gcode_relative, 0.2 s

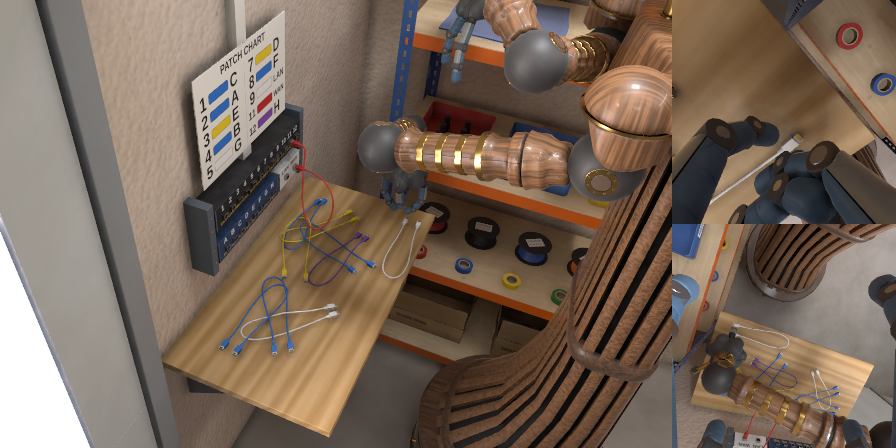R 356 -167 592, -19 15 -97, 43 90 5, 195, tips 0 -110 179, 109 0 179, 0 109 179, -109 0 179. L 506 -228 52, -2 -1 -100, -3 -100 1, 0, tips 0 -21 148, 20 0 179, 0 24 105, -20 0 179. Base. Camera 266 1226 1254, 22 -72 -66, -94 -34 5

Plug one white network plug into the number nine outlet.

T2 G91 G1 X-9.5 Y6.5 Z-11.7 A-0.3 B-0.6 C0.0 S0.0
T2 M100 (thumb) 0.0 0.3 -2.1
